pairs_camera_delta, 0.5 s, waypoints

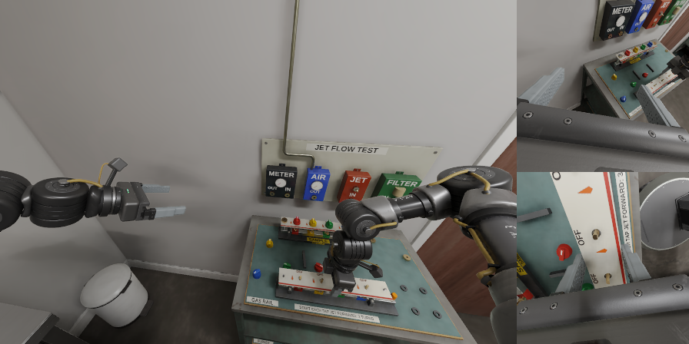R 244 364 567, 0 83 55, -13 55 -83, 53. L -245 77 489, 65 9 75, 67 40 -63, 110. Base. Camera 719, 0 -84 -55

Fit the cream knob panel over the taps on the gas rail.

R: position x=+0 y=+1 z=+1 rotation rx=+0.0 ry=+0.0 rz=+0.1 grip=+13 | L: position x=+0 y=+0 z=+0 | base forward=+0 left=+0 turn_left=+0.0
